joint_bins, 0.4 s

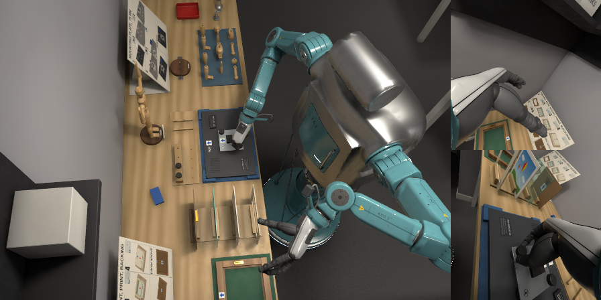R joints -4 53 -39 120 18 -43 25, 311 -217 54, -1 -1 -100, 86 52 -1, 10, tips 13 29 124, 18 63 125, 6 45 69. L joints -16 120 45 125 65 -72 156, 510 310 608, 79 -37 -49, -37 -92 11, 96, tips 15 12 123, 21 -106 124, 4 -106 125. Torso joints 392. Base. Camera 705 472 1591, -19 -40 -90, -92 38 3

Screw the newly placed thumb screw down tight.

128 128 128 128 128 128 128 42 126 113 131 125 143 132 128 128 128 128 128 128 128 128 128 128 255 128 128 128 128 128 128 128 128 128 128 128 128 128
